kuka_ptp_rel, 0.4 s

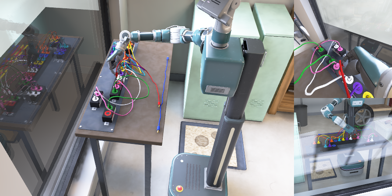R joints 49 49 -48 75 110 -63 -12, 582 -175 114, -33 57 -76, 87 50 0, 1, tips 13 36 124, 16 59 125, 7 45 63, -10 43 56, -22 42 51. Torso joints 742. Base. Camera 196 1061 1120, 12 -72 -69, -99 -16 0

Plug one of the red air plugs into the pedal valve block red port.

PTP_REL {A1 -1.39, A2 -0.77, A3 0.14, A4 -1.13, A5 -0.28, A6 0.90, A7 -1.96}
GRIP(0.0)
SET_thumb({thumb_x 0.6, thumb_y -5.7, thumb_z 2.9})
SET_index({index_x -0.5, index_y 6.6, index_z 2.8})
